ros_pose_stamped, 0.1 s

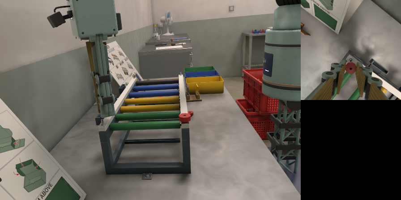R 781 783 186, 0 0 -100, 48 -87 0, 27. Base. Camera 599 1302 372, 13 -94 -32, -99 -10 -9
pose: {position: {x: 0.7807, y: 0.7827, z: 0.1862}, orientation: {x: 0.968, y: 0.250, z: 0.001, w: 0.002}}
gripper: {position: 0.0268}
base: {forward: 0.0000, left: 0.0000, turn_left: 0.000}

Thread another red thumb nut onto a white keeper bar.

pose: {position: {x: 0.7840, y: 0.7857, z: 0.1857}, orientation: {x: 0.968, y: 0.250, z: 0.001, w: 0.002}}
gripper: {position: 0.0001}
